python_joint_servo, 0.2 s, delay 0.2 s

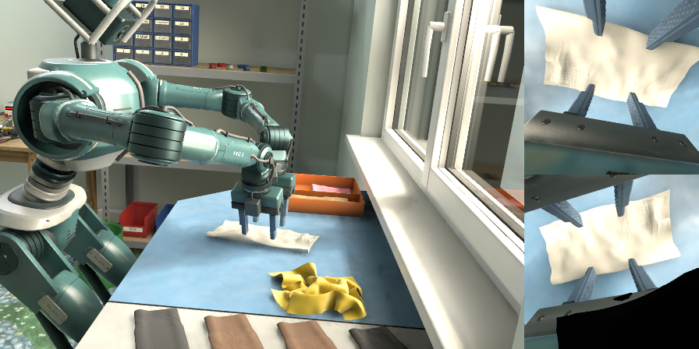R joints 95 39 -108 103 95 -57 -15, 465 -95 777, 7 30 -95, 97 -23 0, 59. L joints 87 12 -97 80 90 -80 -35, 485 -4 775, -1 -5 -100, -98 22 0, 59. Torso joints 268. Base. Camera 521 -1224 1242, -5 96 -28, 100 7 6
right.servo_j([1.652, 0.673, -1.890, 1.796, 1.651, -0.989, -0.261])
right.gripper.move(0.059)
left.servo_j([1.518, 0.211, -1.692, 1.395, 1.568, -1.388, -0.608])
left.gripper.move(0.059)
torso.move(0.268)
base.move(0.000, 0.000, 0.000)

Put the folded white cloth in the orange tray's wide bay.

right.servo_j([1.639, 0.680, -1.889, 1.798, 1.642, -0.967, -0.264])
left.servo_j([1.509, 0.208, -1.690, 1.387, 1.567, -1.381, -0.614])
